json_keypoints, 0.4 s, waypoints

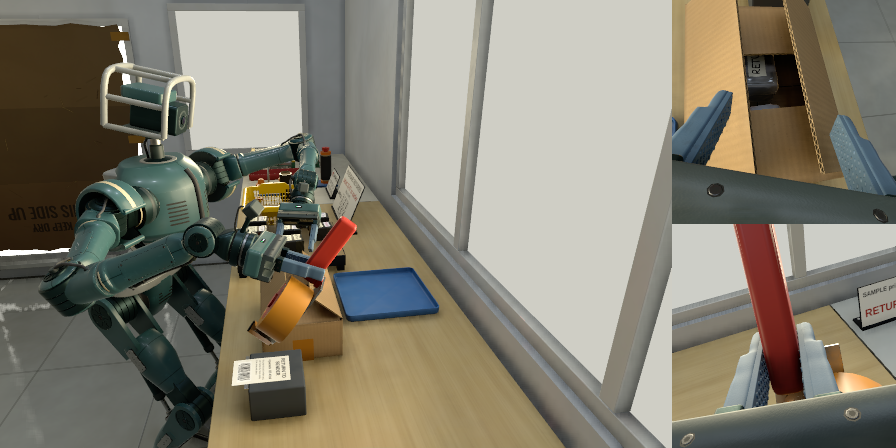R 684 -361 321, 93 25 -26, 28 -96 8, 22. L 470 -32 197, 17 -76 -63, -98 -21 -1, 78. Base. Camera 977 -1023 690, -34 87 -36, 93 36 -1
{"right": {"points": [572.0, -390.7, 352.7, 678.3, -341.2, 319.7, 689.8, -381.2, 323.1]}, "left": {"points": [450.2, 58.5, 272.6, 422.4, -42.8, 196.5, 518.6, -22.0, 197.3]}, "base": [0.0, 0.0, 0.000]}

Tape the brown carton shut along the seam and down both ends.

{"right": {"points": [547.8, -367.3, 344.0, 654.6, -311.7, 342.9, 662.3, -330.0, 345.1]}, "left": {"points": [449.4, 59.6, 273.6, 422.4, -42.1, 197.9, 518.6, -20.8, 199.0]}, "base": [0.1, -0.3, 0.000]}
